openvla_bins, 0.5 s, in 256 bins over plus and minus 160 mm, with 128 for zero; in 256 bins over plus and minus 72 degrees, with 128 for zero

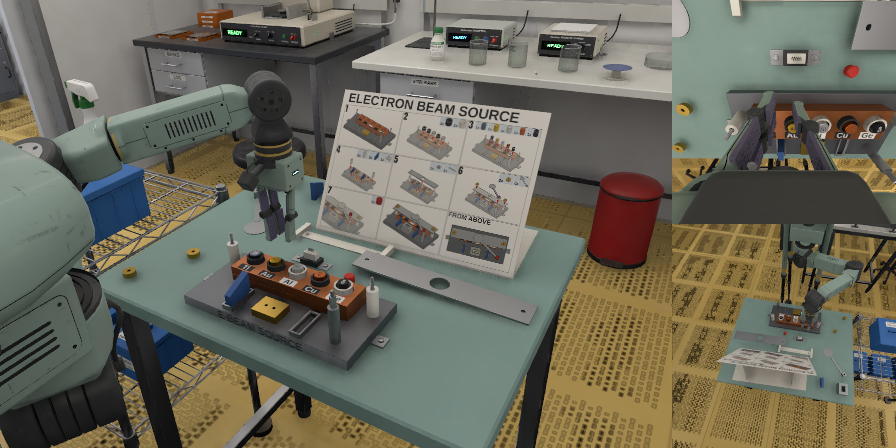R -97 10 1013, 5 87 49, 84 23 -49, 22. Base. Camera 595, -5 -87 -49

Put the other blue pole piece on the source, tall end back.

128 128 128 128 128 128 46 174 186 128
